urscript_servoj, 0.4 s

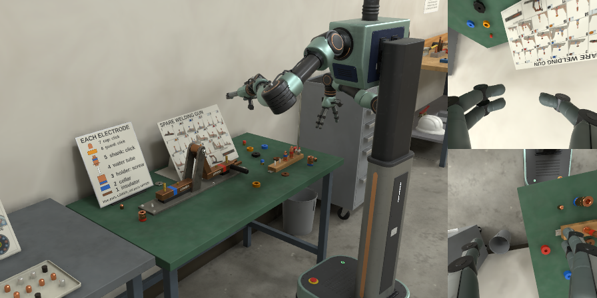R joints -2 2 110 2 -108 -89, 400 -244 171, 0 0 -100, 0 100 0, 126, tips 0 -75 146, 12 74 147, -12 74 147. L joints -25 64 132 15 -31 -49, 509 300 384, 86 -25 -44, 30 95 6, 48, tips 0 33 130, 12 -32 130, -12 -32 131. Torso joints 869. Base. Camera -1046 1706 940, 71 -60 -36, -65 -76 -1
servoj([-0.0352, 0.0332, 1.9179, 0.0339, -1.8837, -1.5589]) # right
rq_move(0) # right
set_thumb([0.000, -0.075, 0.146]) # right
set_index([0.012, 0.074, 0.147]) # right
set_middle([-0.012, 0.074, 0.147]) # right
servoj([-0.4302, 1.1214, 2.3103, 0.2696, -0.5476, -0.8585]) # left
rq_move(158) # left
set_thumb([0.000, 0.033, 0.130]) # left
set_index([0.012, -0.032, 0.130]) # left
set_middle([-0.012, -0.032, 0.131]) # left
set_torso([0.869])
set_base([0.000, 0.000, 0.0000])

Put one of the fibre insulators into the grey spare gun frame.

servoj([-0.0362, 0.0318, 1.9196, 0.0325, -1.8834, -1.5592]) # right
servoj([-0.4336, 1.1284, 2.3103, 0.2617, -0.5447, -0.8450]) # left
set_base([-0.027, -0.008, -0.2100])
